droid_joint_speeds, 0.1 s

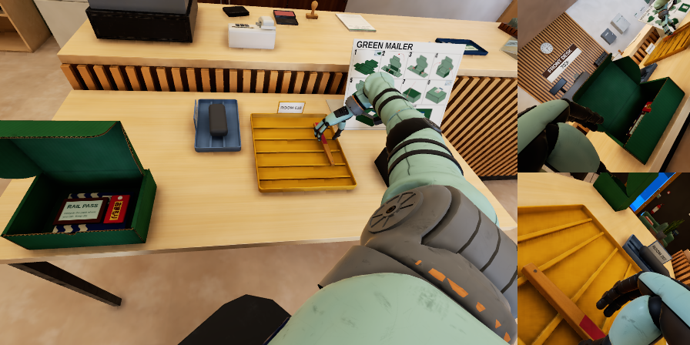R joints 27 70 -7 32 141 -108 -70, 382 -638 825, 0 1 -100, 55 83 1, 39, tips 13 13 105, 18 65 105, 4 65 105. L joints 3 80 3 116 132 -49 -33, 431 301 984, 23 -32 -92, -53 75 -40, 81, tips 13 10 103, 17 -89 104, 3 -89 105. Torso joints 237. Base. Head -41 46. Camera 120 -53 1355, 42 -45 -79, -64 -76 9

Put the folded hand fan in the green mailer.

[0.29, -0.15, -0.08, -0.48, -0.16, -0.04, -0.26, 0.52, 0.000, 0.000, 0.000, 0.000, 0.000, 0.000, 0.000, 0.000, 0.000, 0.01, 0.00, -0.01, 0.00, 0.00, 0.00, 0.00, 0.00, 0.000, 0.000, 0.000, 0.000, 0.000, 0.000, 0.000, 0.000, 0.000, 0.000, 0.000, 0.000, 0.00, 0.00, 0.00]
